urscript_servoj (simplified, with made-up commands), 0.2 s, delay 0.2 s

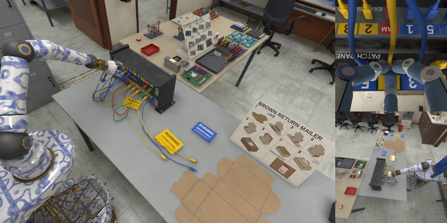R joints -50 51 -35 90 10 2 -34, 716 235 187, 76 1 -65, 32 87 38, 4, tips 0 -11 145, 9 4 145, -8 4 145. Torso joints 585. Base. Camera 167 -582 944, 52 38 -77, 67 -74 8
servoj([-0.8745, 0.8945, -0.6174, 1.5629, 0.1801, 0.0321, -0.5917])
rq_move(248)
set_thumb([0.000, -0.011, 0.145])
set_index([0.009, 0.004, 0.145])
set_middle([-0.008, 0.004, 0.145])
set_torso([0.585])
set_base([0.000, 0.000, 0.0000])

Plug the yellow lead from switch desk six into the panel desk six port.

servoj([-1.0675, 0.8124, -0.7662, 1.7285, 0.2198, 0.0494, -0.5339])
rq_move(215)
set_thumb([0.000, -0.019, 0.147])
set_index([0.016, 0.009, 0.146])
set_middle([-0.016, 0.010, 0.146])
